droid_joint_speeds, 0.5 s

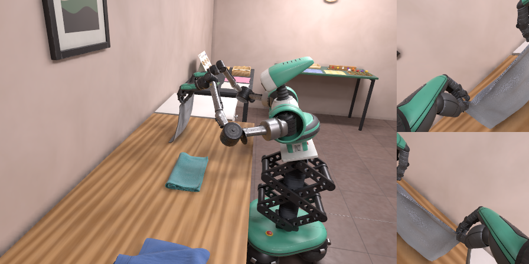R joints 96 38 -42 101 49 -85 34, 653 -145 1070, 35 8 -93, 92 17 36, 0, tips 15 39 125, 23 51 126, 7 51 125, -10 43 56, -22 41 51. L joints 97 32 -44 99 44 -87 36, 657 104 1061, 35 -6 -94, -92 18 -35, 0, tips 13 -38 125, 24 -53 126, 4 -52 126, -10 -43 56, -22 -42 51. Torso joints 121. Base. Camera 261 1647 1540, 18 -90 -39, -98 -21 3

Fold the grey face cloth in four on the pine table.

[-0.15, 0.12, 0.03, 0.25, 0.04, -0.05, 0.09, 1.00, 0.000, 0.000, 0.000, 0.000, 0.000, 0.000, 0.000, 0.000, 0.000, 0.000, 0.000, 0.000, 0.000, 0.000, 0.000, -0.14, 0.10, 0.02, 0.25, 0.03, -0.07, 0.10, 1.00, 0.000, 0.000, 0.000, 0.000, 0.000, 0.000, 0.000, 0.000, 0.000, 0.000, 0.000, 0.000, 0.000, 0.000, 0.000, 0.000, 0.000, 0.000, 0.000]
